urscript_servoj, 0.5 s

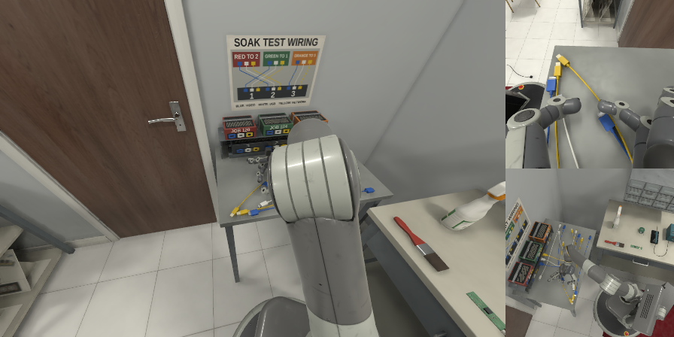R joints -58 28 -56 101 21 112 -77, 489 301 52, -33 56 -76, 88 47 -4, 26, tips 0 -26 158, 30 123 159, 0 23 160, -30 125 157. Torso joints 500. Base. Head 17 41. Camera 37 206 558, 71 20 -67, 28 -96 1
servoj([-1.0071, 0.4851, -0.9836, 1.7545, 0.3626, 1.9575, -1.3493])
rq_move(212)
set_thumb([0.000, -0.026, 0.158])
set_index([0.030, 0.123, 0.159])
set_middle([0.000, 0.023, 0.160])
set_ring([-0.030, 0.125, 0.157])
set_torso([0.500])
set_base([0.000, 0.000, 0.0000])
set_head([0.2887, 0.7211])

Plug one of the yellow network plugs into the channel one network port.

servoj([-1.0011, 0.5068, -0.9715, 1.7882, 0.4037, 1.9115, -1.3683])
set_index([0.030, 0.125, 0.156])
set_base([0.000, 0.000, -0.0001])
